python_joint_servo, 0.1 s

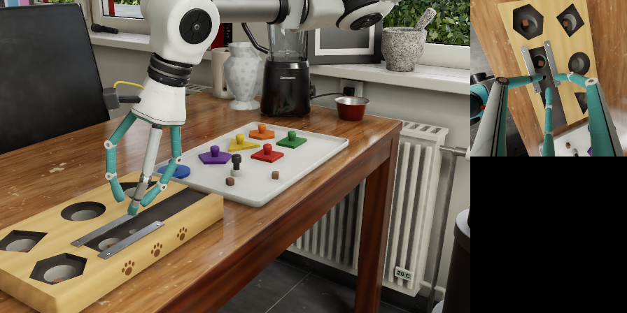R joints 55 17 -76 91 -135 78 -68, 509 105 87, 27 17 -95, 73 -68 9, 30, tips 0 -21 199, 18 11 200, -18 11 199. Torso joints 463. Base. Camera -46 581 430, 56 -75 -35, -80 -60 0
arm.servo_j([0.959, 0.304, -1.325, 1.585, -2.352, 1.354, -1.192])
arm.gripper.move(0.030)
arm.move_thumb(0.000, -0.021, 0.199)
arm.move_index(0.018, 0.011, 0.200)
arm.move_middle(-0.018, 0.011, 0.199)
torso.move(0.463)
base.move(0.000, 0.000, 0.000)

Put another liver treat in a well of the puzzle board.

arm.servo_j([0.945, 0.452, -1.311, 1.701, -2.349, 1.369, -1.146])
arm.move_middle(-0.019, 0.011, 0.199)
